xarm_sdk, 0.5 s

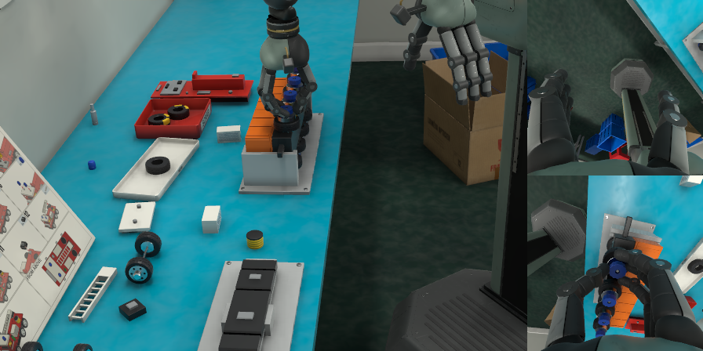R 494 -109 159, 0 1 -100, 93 -36 0, 22, tips 0 -17 144, 23 8 144, 0 23 147, -23 10 145. L 420 243 318, 0 0 -100, 0 -100 0, 126, tips 0 76 145, 23 -74 147, 0 -74 147, -23 -74 147. Base. Camera 1194 1143 808, -40 -78 -49, -87 49 -7
right.set_servo_cartesian([493.6, -108.9, 158.9, 179.9, -0.4, 68.7])
right.set_gripper_position(151)
right.move_thumb(0.0, -17.1, 144.2)
right.move_index(23.0, 8.1, 143.7)
right.move_middle(0.0, 23.0, 147.4)
right.move_ring(-23.0, 10.0, 145.1)
left.set_servo_cartesian([420.4, 243.1, 318.0, 180.0, 0.1, 0.0])
left.set_gripper_position(850)
left.move_thumb(0.0, 75.7, 144.9)
left.move_index(23.0, -74.1, 146.5)
left.move_middle(0.0, -74.1, 146.5)
left.move_ring(-23.0, -74.1, 146.5)
base.move(0.0, 0.0, 0.0)

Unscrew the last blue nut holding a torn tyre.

right.set_servo_cartesian([494.7, -113.4, 158.4, 180.1, -0.3, 27.7])
right.set_gripper_position(244)
right.move_thumb(0.0, -25.9, 144.3)
right.move_index(23.0, 20.8, 145.7)
right.move_middle(0.0, 29.5, 146.9)
right.move_ring(-23.0, 22.1, 146.1)
left.set_servo_cartesian([420.7, 243.3, 317.9, 180.0, 0.1, 0.0])
base.move(-0.1, 0.1, 0.0)
